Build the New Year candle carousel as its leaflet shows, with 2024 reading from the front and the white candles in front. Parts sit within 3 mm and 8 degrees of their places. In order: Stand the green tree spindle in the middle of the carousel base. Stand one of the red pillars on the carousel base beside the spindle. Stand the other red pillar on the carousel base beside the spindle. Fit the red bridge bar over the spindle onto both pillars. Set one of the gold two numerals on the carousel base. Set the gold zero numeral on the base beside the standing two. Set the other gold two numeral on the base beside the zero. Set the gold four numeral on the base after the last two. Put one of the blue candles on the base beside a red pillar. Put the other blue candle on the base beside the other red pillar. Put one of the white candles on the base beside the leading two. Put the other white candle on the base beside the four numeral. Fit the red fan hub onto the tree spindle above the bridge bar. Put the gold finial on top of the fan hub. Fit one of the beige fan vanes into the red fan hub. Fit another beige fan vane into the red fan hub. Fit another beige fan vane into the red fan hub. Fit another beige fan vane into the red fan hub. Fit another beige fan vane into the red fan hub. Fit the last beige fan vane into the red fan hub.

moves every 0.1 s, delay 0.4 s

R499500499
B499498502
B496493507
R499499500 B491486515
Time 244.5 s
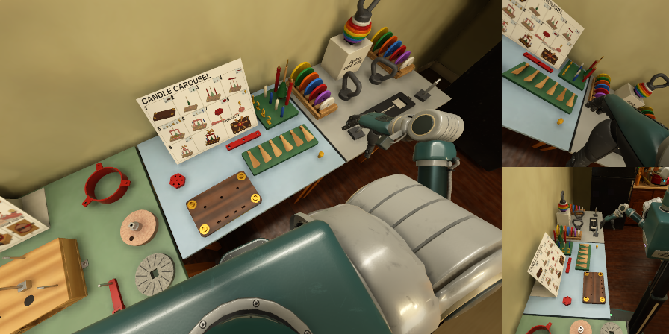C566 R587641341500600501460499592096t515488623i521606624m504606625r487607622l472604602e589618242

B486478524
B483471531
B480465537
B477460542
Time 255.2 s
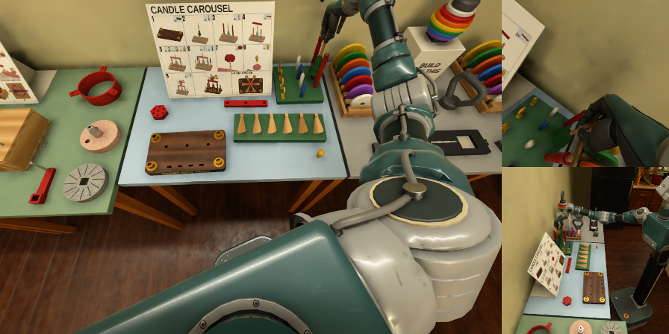C566 R568612427500600500494500600005t515538624i521558625m504558626r488557622l472559610e579584323

Rt500507498i500498499m500498499r500497500l501497500
Rt501512497i500497499m500497499
Rt501510498i500498499
Rt500507498m500496498
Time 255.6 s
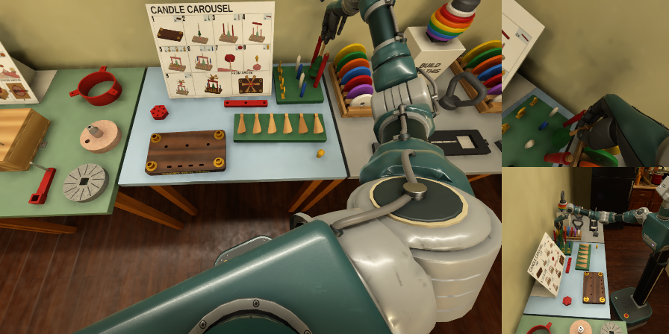C566 R568612427500600500494500600003t515537624i521554626m504555626r487551622l472553610e579584323

Ri499497498m501495497
hold
hold
R499499498
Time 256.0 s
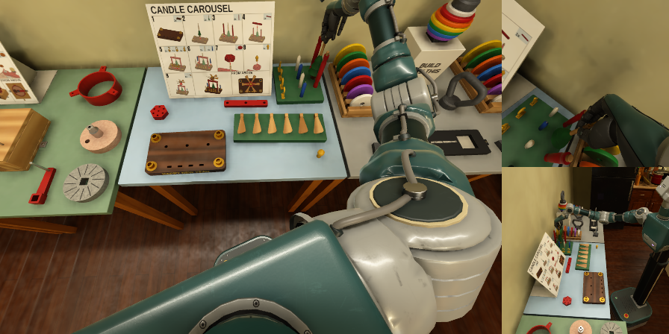C566 R568612427500600500494500600000t516540624i522554625m503556626r487549622l473551610e579584323

hold
R499495498
R500487498t499507497m500495498
R496473498
R489459498
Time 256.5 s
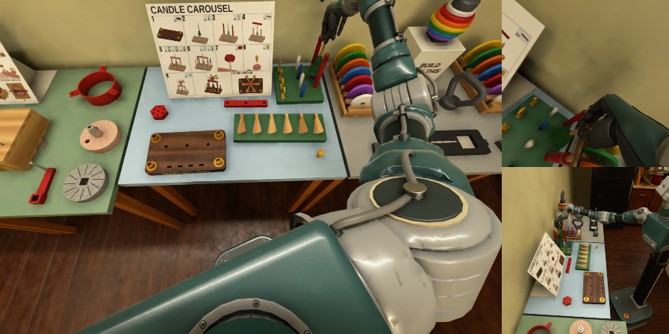C566 R568612427500600500494500600000t516540624i521554625m504556626r487549622l473551610e579584323

R474449497500498500500t499508498
R458446494500496500500i500496499
R445450491500495500500t500509497m501494497
R439457489500494500500
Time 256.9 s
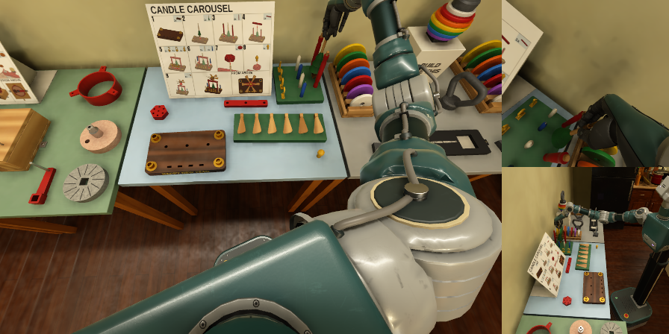C566 R566603427500600500494500600000t515540624i521554625m504556626r487549622l473551610e578581324

R438470487500494500500
R439484484500494500500
R441495481499494500500e480503506
R442499479499494500500
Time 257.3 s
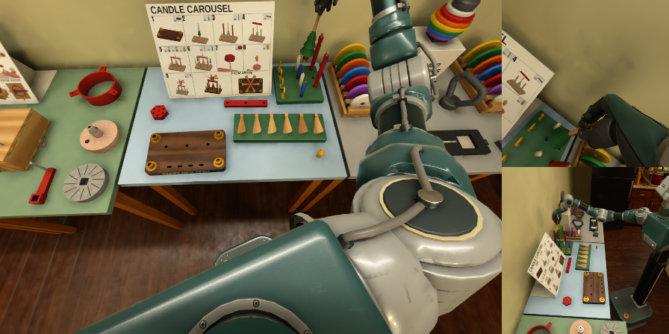C566 R546583424500600500487500599000t516540624i521554625m504556626r487549622l473551610e570575331

R444499477500494500500
R445499475500494500500
R448499473500494500500
R449499470500494500500
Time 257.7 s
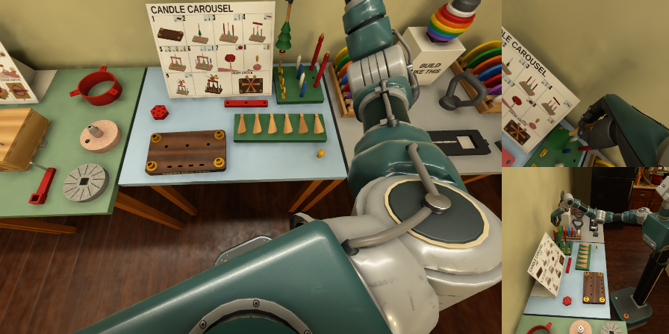C566 R521579418501600500479500598000t516540624i521554625m504556626r487549622l473551610e561576334

R451500467499494500500
R452500465499494501500
R454499464500494501500
R456499461500494500500
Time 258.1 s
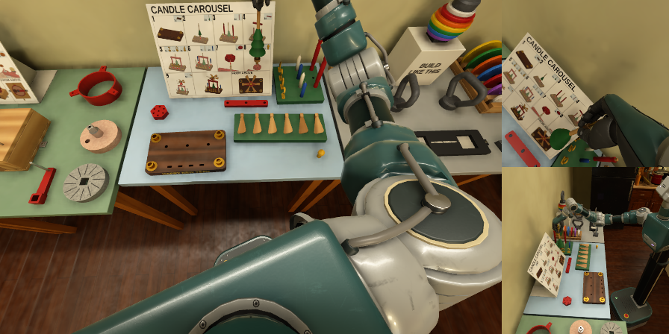C566 R500579407501600500471500596000t516540624i521554625m504556626r487549622l473551610e552579335

R457499459500494500500
R459499456499494500500
R460501454499494500500
R462503452499494500500e480506497
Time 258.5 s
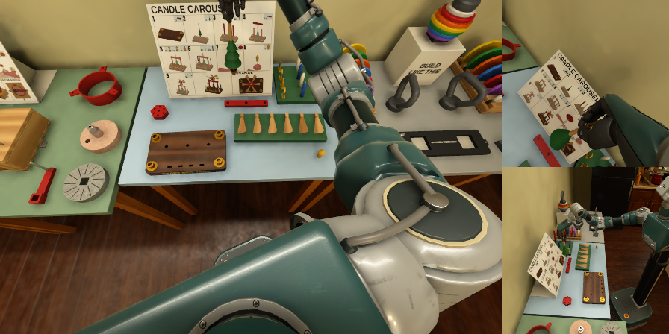C566 R483579395500600500464500593000t516540624i521554625m504556626r487549622l473551610e544582335

R464514449500494500500
R466528447500494500500
R467541446499494500500t498508497m500493497
R469547446499494500500
